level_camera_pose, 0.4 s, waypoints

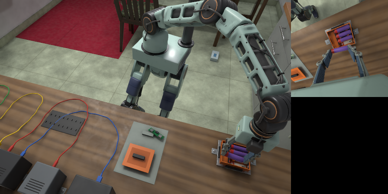R 321 642 262, -1 100 0, 92 1 -38, 64. Base. Camera 1582, 0 78 63, 100 -1 0
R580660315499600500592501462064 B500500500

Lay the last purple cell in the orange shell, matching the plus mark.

R589667313501600500595499470055
